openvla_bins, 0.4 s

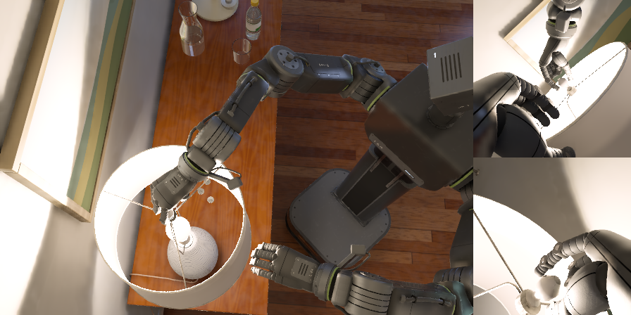R -141 113 881, -24 52 82, -72 46 -51, 7, tips -2 27 104, 27 54 105, 5 38 58, -8 35 52, -18 34 47. L 64 195 831, -48 14 86, 78 51 35, 33, tips 13 -17 104, 17 -62 105, 3 -62 105, -11 -64 103, -23 -65 92. Camera 1554, 1 -36 -93

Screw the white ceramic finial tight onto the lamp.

128 128 128 128 128 128 0 135 132 128 123 122 127 128 128 128 128 128 128 128 128 128 128 128 128 128 128 128 106 128 128 128 128 128 128 128 128 128 128 128 128 128 128 128
